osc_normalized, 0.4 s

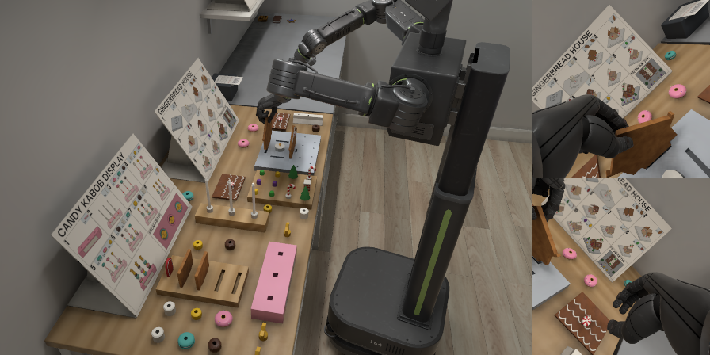R 560 -221 163, 0 0 -100, 94 34 0, 17, tips 13 25 104, 20 54 105, 5 54 105, -8 34 56, -18 33 50. L 546 3 140, 4 0 -100, -99 -15 -4, 3, tips 13 -33 104, 19 -48 106, 4 -47 106, -8 -34 56, -18 -33 50. Base. Camera -25 1277 969, 33 -72 -62, -91 -41 -1

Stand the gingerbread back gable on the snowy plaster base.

[0.000, 0.000, 0.000, 0.000, 0.000, 0.000, 0.57, 0.000, 0.000, 0.000, 0.000, 0.000, 0.000, 0.000, 0.000, 0.000, 0.000, 0.000, 0.000, 0.000, 0.000, 0.000, 0.005, 0.016, -0.006, 0.000, 0.000, 0.000, 1.00, 0.000, 0.000, 0.000, 0.000, 0.000, 0.000, 0.000, 0.000, 0.000, 0.000, 0.000, 0.000, 0.000, 0.000, 0.000, 0.000, 0.000, 0.000]
